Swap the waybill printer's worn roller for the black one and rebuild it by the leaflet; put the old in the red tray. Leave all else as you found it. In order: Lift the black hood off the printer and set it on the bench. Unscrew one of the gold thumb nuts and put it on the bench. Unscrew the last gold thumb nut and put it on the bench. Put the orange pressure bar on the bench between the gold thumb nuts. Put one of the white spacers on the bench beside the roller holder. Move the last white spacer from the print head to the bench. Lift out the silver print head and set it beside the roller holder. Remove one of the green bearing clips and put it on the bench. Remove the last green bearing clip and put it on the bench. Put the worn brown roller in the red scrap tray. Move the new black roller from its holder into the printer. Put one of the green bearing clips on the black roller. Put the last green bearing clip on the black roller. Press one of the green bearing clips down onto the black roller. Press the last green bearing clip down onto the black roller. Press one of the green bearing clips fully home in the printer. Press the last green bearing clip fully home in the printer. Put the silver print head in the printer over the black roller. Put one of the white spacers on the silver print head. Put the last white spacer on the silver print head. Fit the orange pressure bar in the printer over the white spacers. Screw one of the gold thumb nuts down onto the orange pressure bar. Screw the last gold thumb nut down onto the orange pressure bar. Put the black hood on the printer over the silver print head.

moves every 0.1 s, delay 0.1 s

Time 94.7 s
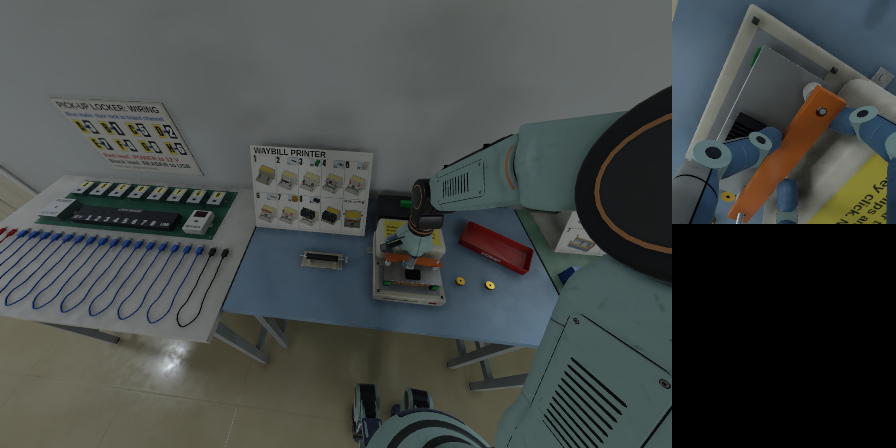C551 R550642330500600500512500599049t500490648i539523647m465523646e552519267

R500491500i501499499
Ri502495499
Rt500506498i502493499
Rt500507498i501493499
Ri500492500m491503501
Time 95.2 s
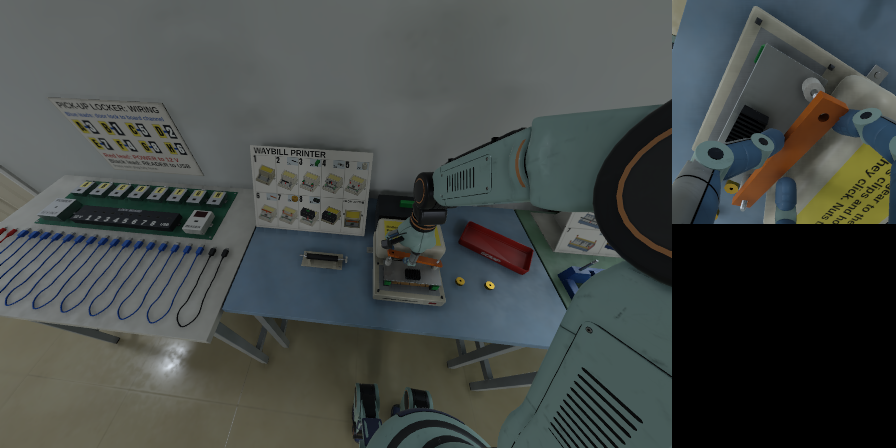C551 R550640330500600500512500599048t500492648i539525646m465522646e552518266

Ri499492500
Rm491504500
Ri498491500
hold
hold
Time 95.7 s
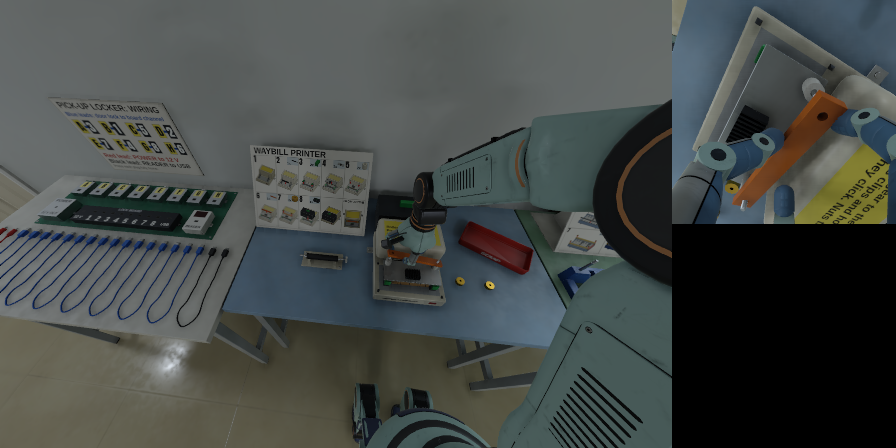C551 R550640330500600500512500599055t500491648i538524647m455526646e552518266

Ri498491499
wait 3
R499504500
R499507500
R499506500
hold
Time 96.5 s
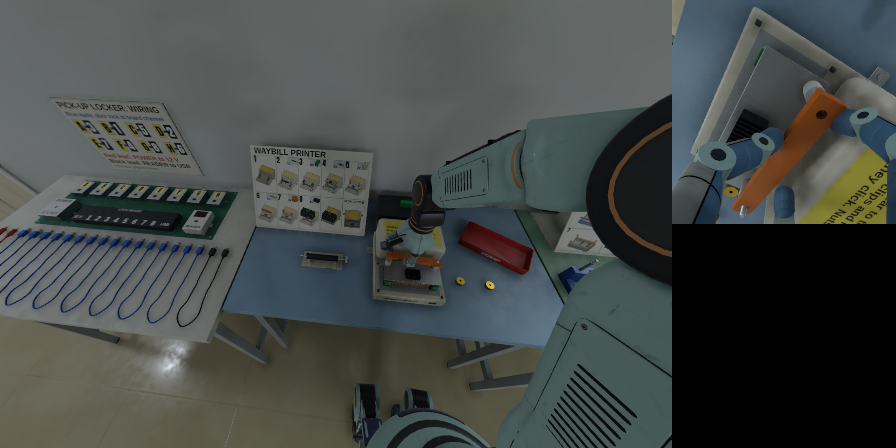C551 R550642329500600500512500599055t500491648i538524647m455526646e552518267

hold
hold
R500501501
R500503501
R500505501
R500506501
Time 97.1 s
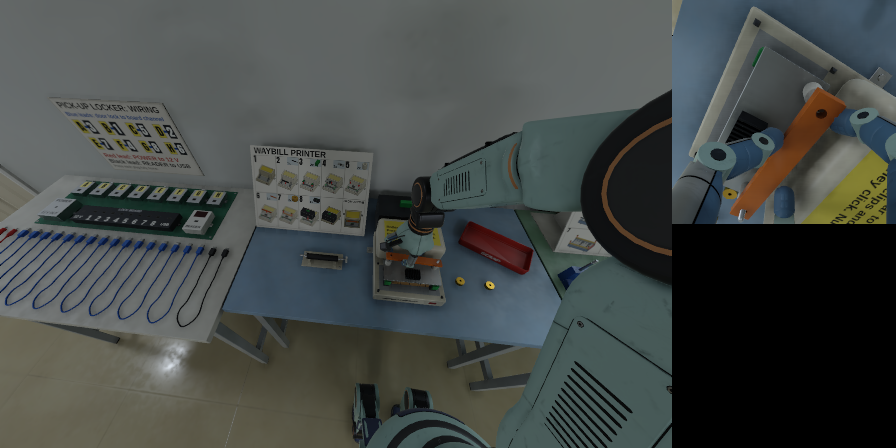C551 R550643330500600500512500599055t500491648i538524647m455526646e552519268

R500506501
R500505501
R500505501
R500505500
R500504500
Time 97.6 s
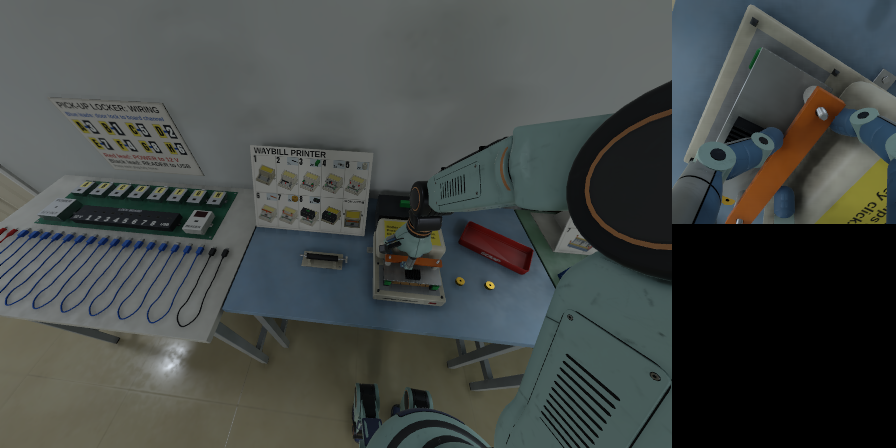C551 R550646330500600500512500599055t500491648i538524647m455526646e552520270

hold
hold
Rt500495499i506504500
Ri509505500m500500501
Rm499500501
Rt500494500i507504500
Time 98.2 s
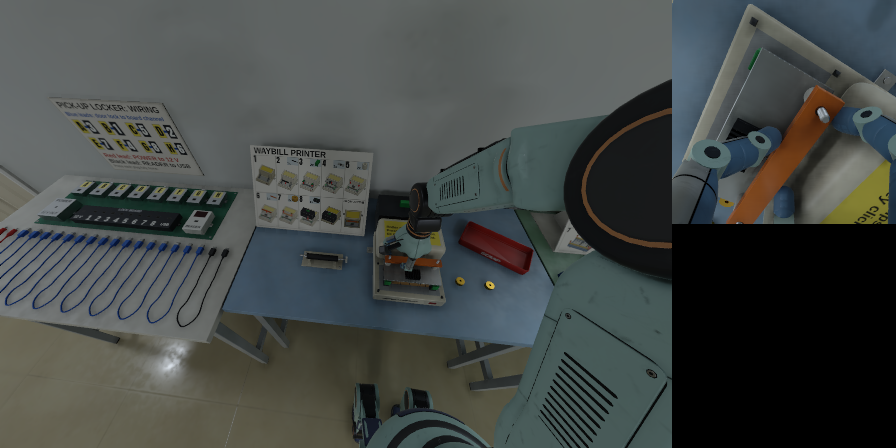C551 R550647330500600500512500599061t500487647i543526647m455526647e552520270

R500501501500500500500t500496501i504504500m500500501
Rt500498501i500503500
Ri496502500m501500500
Ri493502499m501501498
Ri491502499m500502498
Ri491502499m499503498
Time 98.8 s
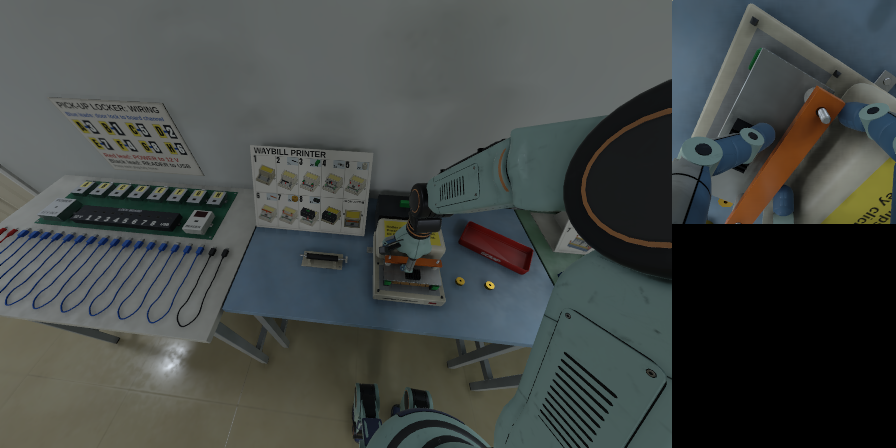C551 R550647330500600500511500599063t500483648i543527647m455526647e552520270

hold
hold
R501500501
R501501501
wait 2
Rt500511496i499492500m505497501
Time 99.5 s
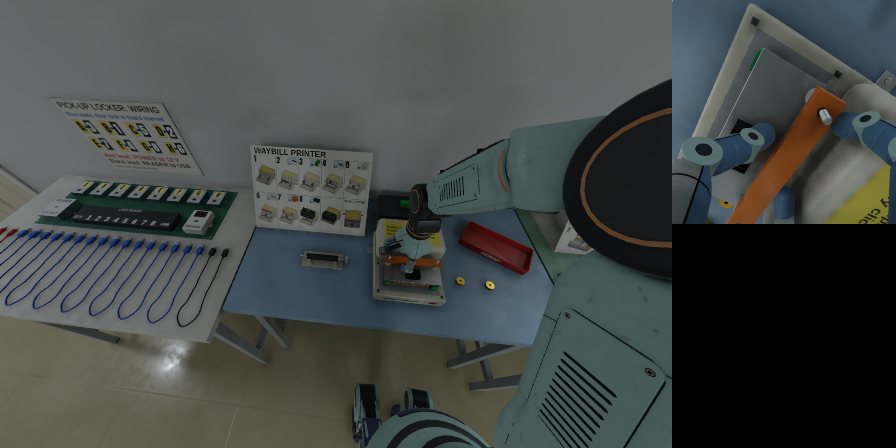C551 R550647329500600500512500599060t500483648i537527646m455526645e552520270

Rt500513494i497491500
Rt500512494i497491500
Rt500512494i497491500
R500500500m503498501
Ri496490499
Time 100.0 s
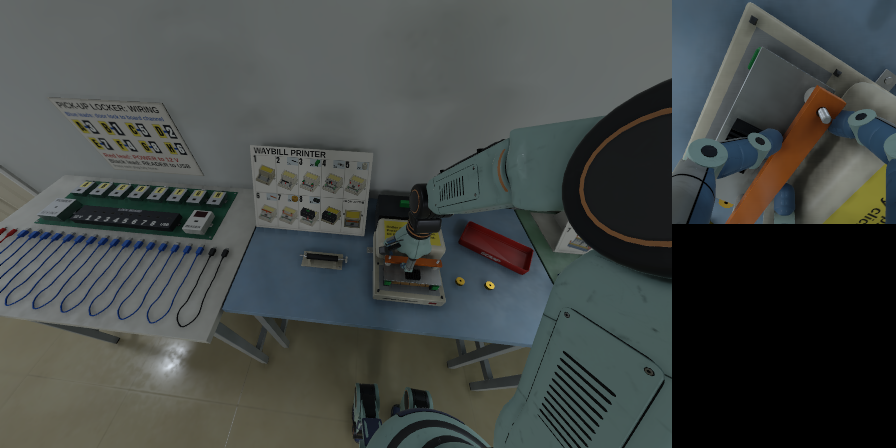C551 R550647330500600500512500599051t500491646i536523647m458525646e552520270

Rm503497501
hold
Rm503497500
hold
hold
Rm507493499
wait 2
Rm504494500
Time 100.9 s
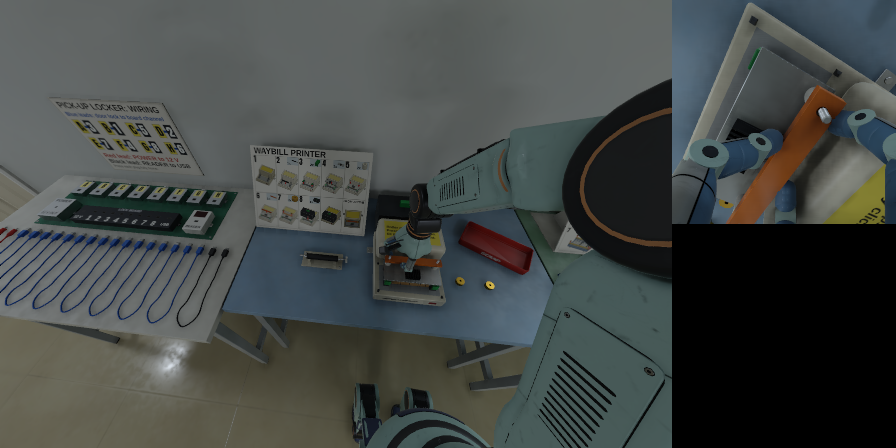C551 R550647330500600500512500599049t500491646i536523647m461524647e552520270

hold
Rm503495500
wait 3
R500496500500501500500
R500491500
R500489500500501500500
R500488500
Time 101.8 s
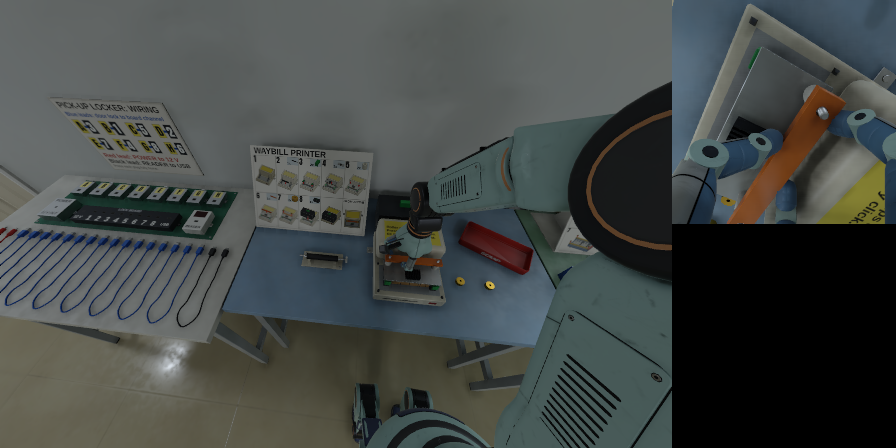C551 R550645329500600500513500599049t500491646i536523647m461525648e552519268

R500488500
R500489500
R500494500
hold
hold
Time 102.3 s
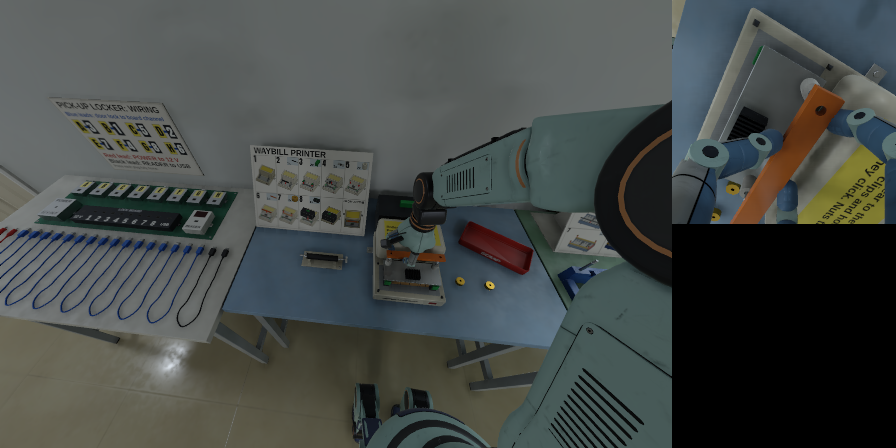C551 R550640330500600500514500599049t500491646i536522647m462526648e552518266

R506492499
R515485498
R529486496
R541491494
R548496493500501499500
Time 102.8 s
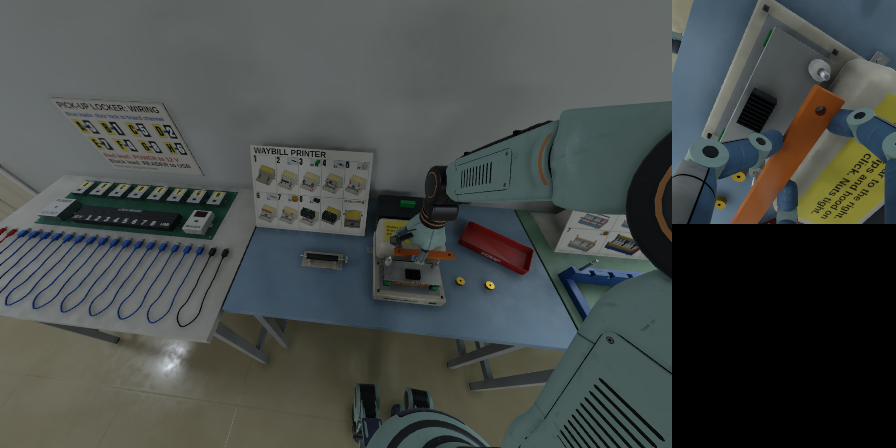C551 R559635328499600500514500599049t500491646i536522647m462526648e556516261

R550501493
R550506493
R550511493500501500500
R548517494
R546522494499501499500
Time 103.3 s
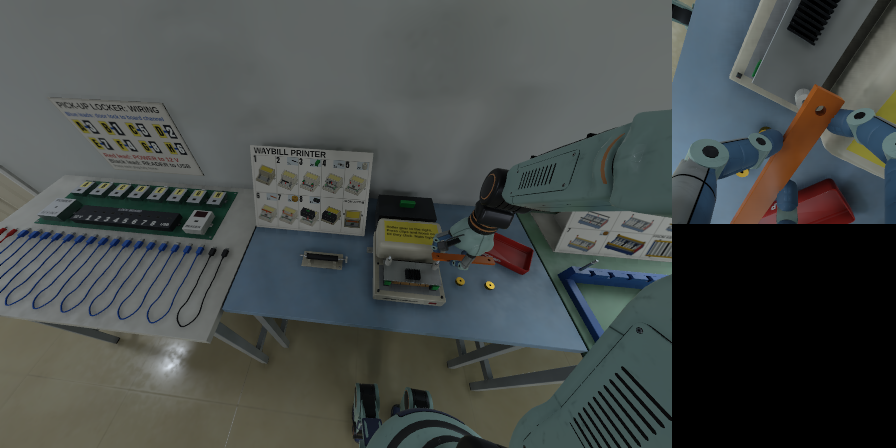C551 R586638324499600500515500599049t500491646i536522647m462526648e564518264

R541529495
R534536496
R523542497
R512544499
R504538499
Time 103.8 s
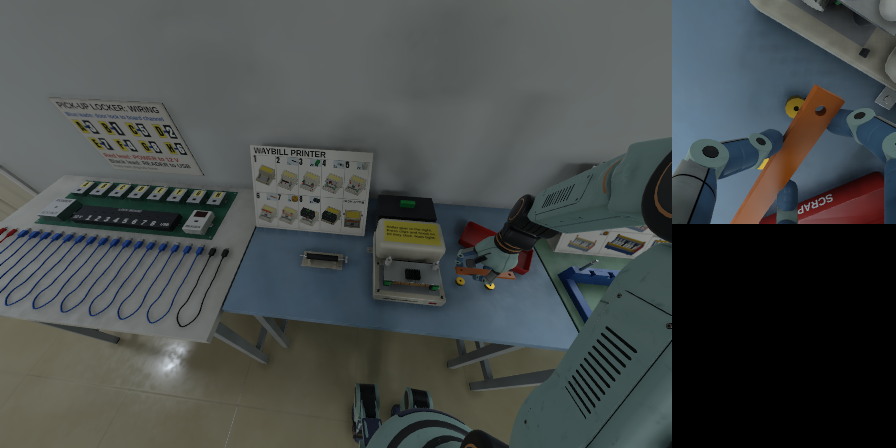C551 R603657322499600499516501599049t500491646i536522647m462526648e575528276

R501530500
R500520500
R500511500
R499505500
hold
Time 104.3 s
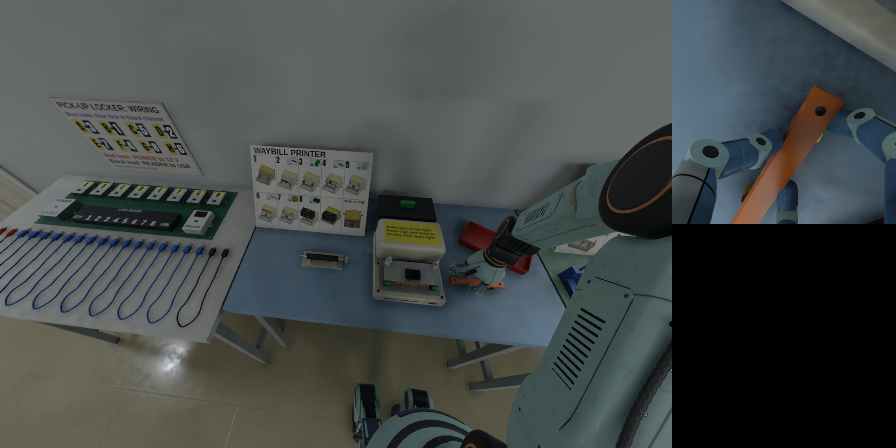C551 R604669321500600499516501599049t500491646i536522647m462526648e578533282

hold
hold
Rt500505498i498496500m501497500
R500499500t500501500i499500500m500500501
R500499501t500498500i502501500m498501500
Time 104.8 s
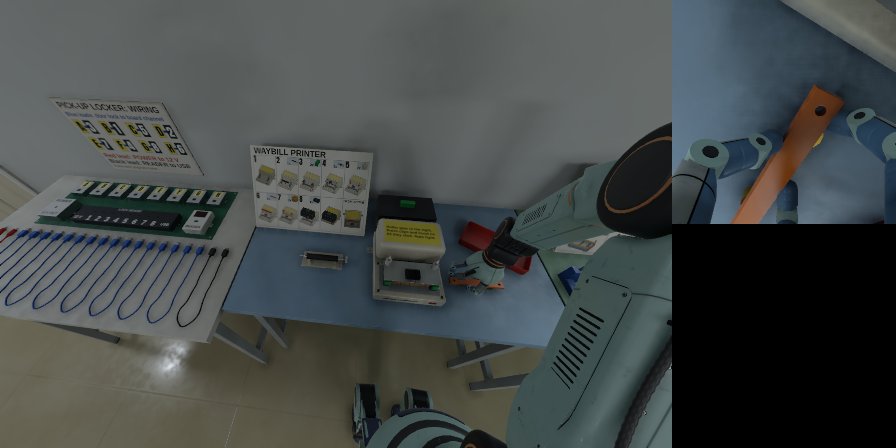C551 R604669322500600500516500599050t500490646i536523647m462526648e578533282

R501497502t500496500i504502500m496502500
R500490502t500483500i510504500m490504499
R500485500t500470499i509503499m492502499
R500489499t500477500i503500499m497499499
Rt500488500i497497499m504496499
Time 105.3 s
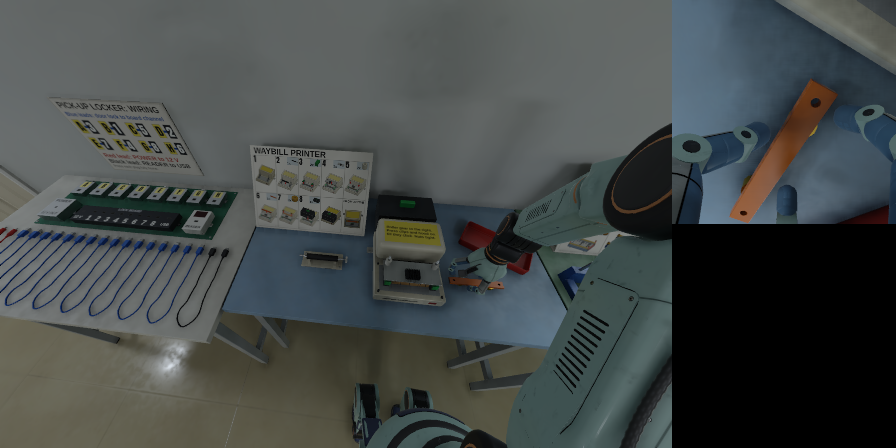C551 R604664322500600500516500599077t500468646i545526647m453529647e577530279

Ri493496500m507494499
Ri492495500m508494499
Ri491495500m508494500
Rm508495500
hold
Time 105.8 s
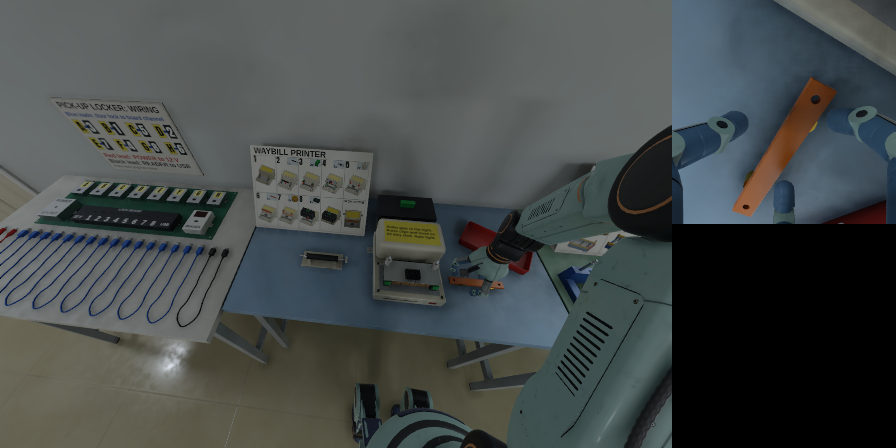C551 R604664322500600500516500599065t500461647i536520646m463521646e577530279

R500498500t500507500i495497500m505497500
R500489500t500512500i490494500m510494500
R499478500t500512500i490494500m510494500
R495465501t500512500i490494500m510494500
R487456502t500505500i491495500m510495500
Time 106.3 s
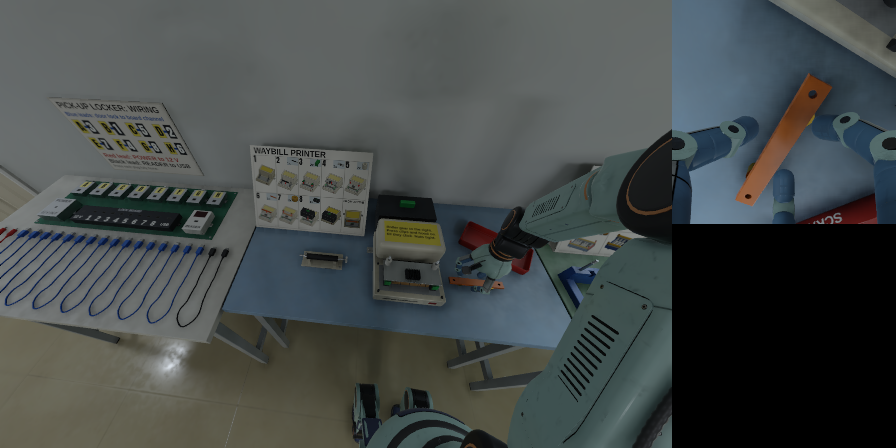C551 R604657322500600500516500599040t500473647i525514647m475514647e573526274

R473458504t500505500i496498500m504498500
R461465506500499500500t500503500i496498500m504498500
R453473507t500504499i497498499m503498499
R450480508t500508497i491495496m509495496
R448486508500499501500t500503499i496498499m504498499
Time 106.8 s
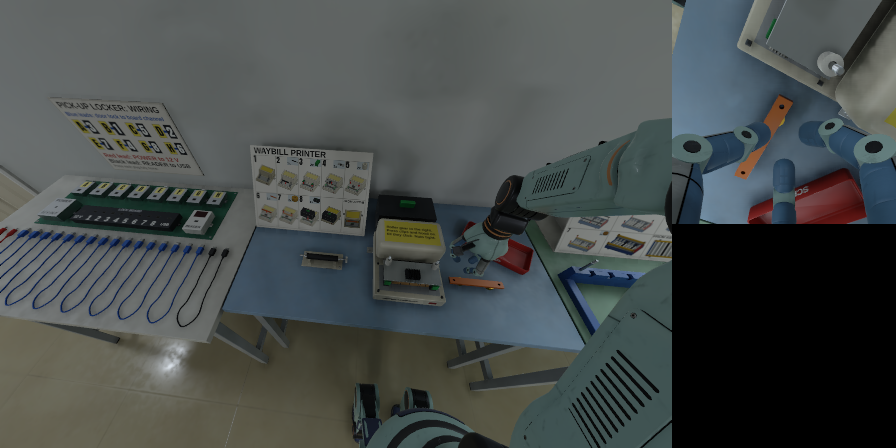C551 R585638325501600500515500599024t500481646i517510646m482510646e561517263

R447491508t500498501i501501501m499500501
R446496509500499501500m496502502
R445499509
R446503509500499501500
R449507508500498501500
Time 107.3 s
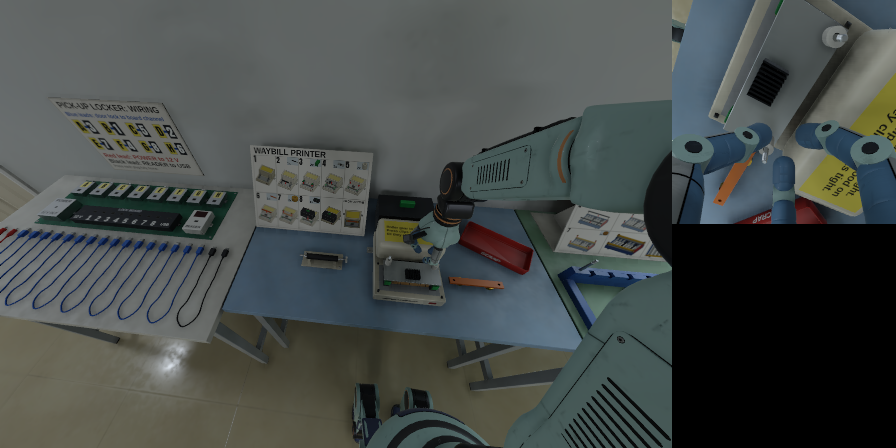C551 R556634330501600500513500599023t500481647i516510646m483510646e553516263

R459512507
R472518505
R487523503
R496525501
R500523500
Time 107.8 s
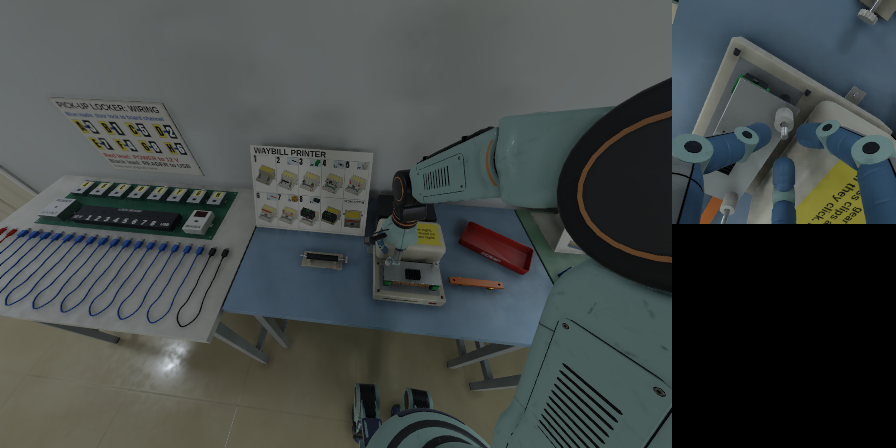C551 R540643333500600500512500599023t500480647i517510646m483510646e549521271

R500519500
R500511500
hold
hold
Rt500501500i499499500m501500500
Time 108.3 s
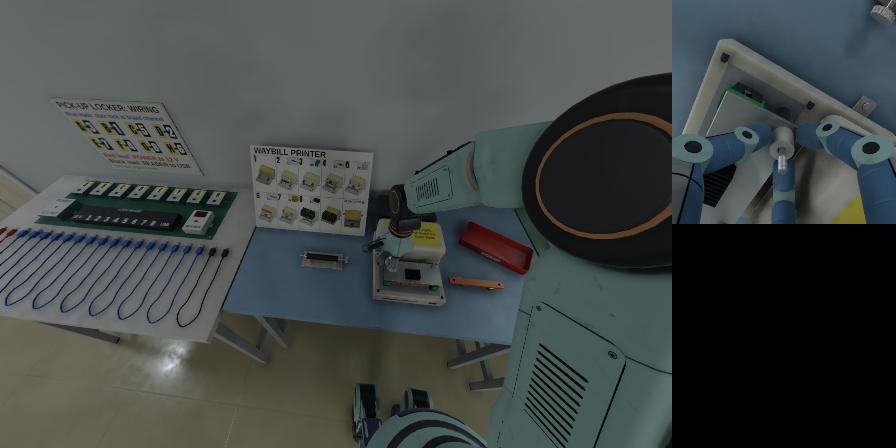C551 R540650333500600500512500599023t500480647i517510646m483510646e549523274

Rt500505500i496498500m504498500
hold
Rt500505500i496497500m504498500
Rt500501500i496497500m504498500
Ri500499500m504498500
Rt500503499i497498499m502499499
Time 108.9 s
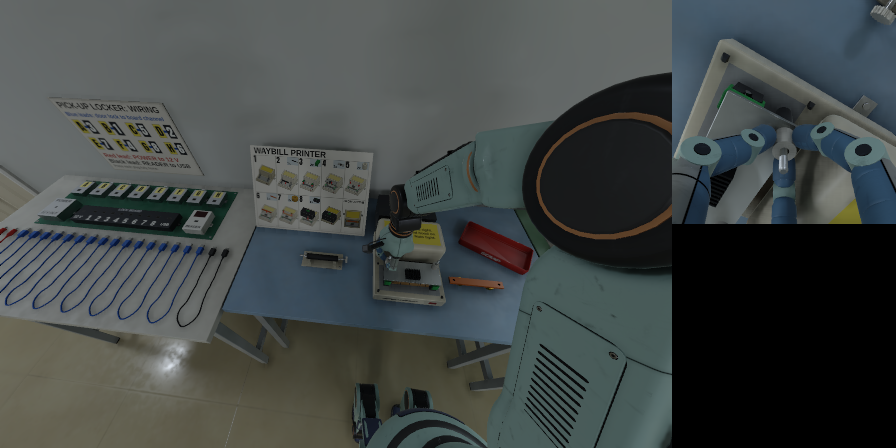C551 R540650333500600500512500599015t500484647i513508647m487508647e549523274

Rt500507497i493496496m505497497
Rt500508496i491495495m507496495
R500494500m507496496
R500483500t500507497
R500475500
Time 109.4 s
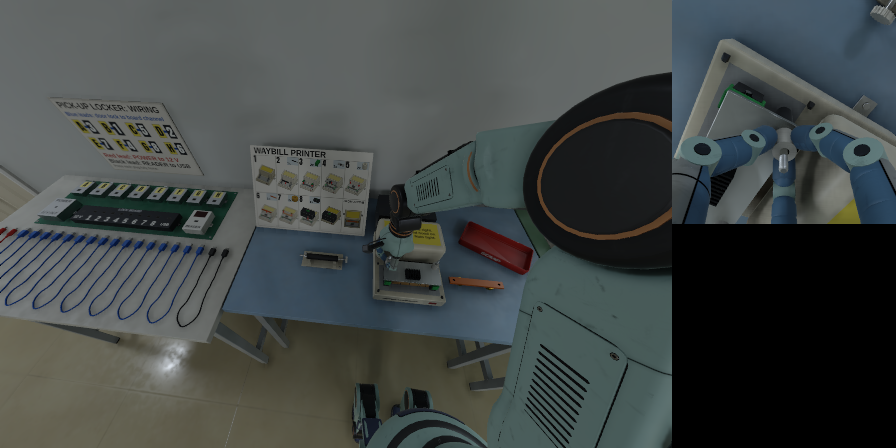C551 R540648332500600500512500599013t500485646i512507646m488507646e549521272

R500472500
R496477499t500508497i490495495m509496496
R489486498t500508496i489494494m510495495
R479499497t500506498i492496496m507496497
R470511496
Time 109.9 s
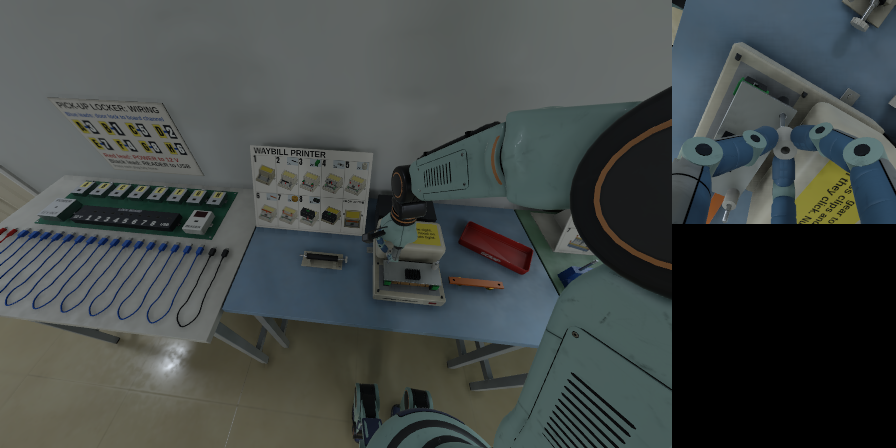C551 R537637332500600500512500599012t500486646i513507646m487507646e548518266

R466521495
R466528495m508497496
R468533495t500506496i491495495m509496495
R472536496t500507496i490494494m510495494
R479539497t500508496i488494494m511495494
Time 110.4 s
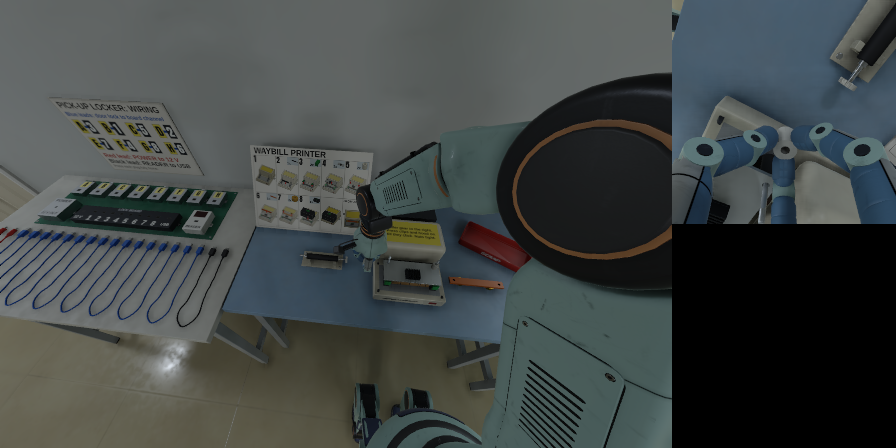C551 R519651329500600500512500599012t500486646i513507646m487507646e540525276

R488541498
R494535499
R498525500
R500516500
R501510500t500505498i491496496m507497497
